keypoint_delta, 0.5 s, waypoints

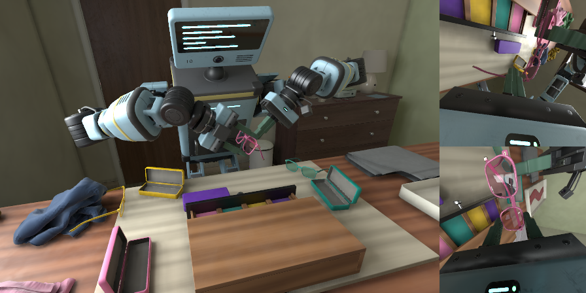R 64 231 549, 80 57 18, 55 -82 14, 45. L 107 239 644, -69 71 -16, -70 -70 -14, 0. Base. Camera 1277, -2 39 92, 100 5 0

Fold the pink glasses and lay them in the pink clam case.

R500500500503495501497503500 L486523530496496499503502501 B500500500
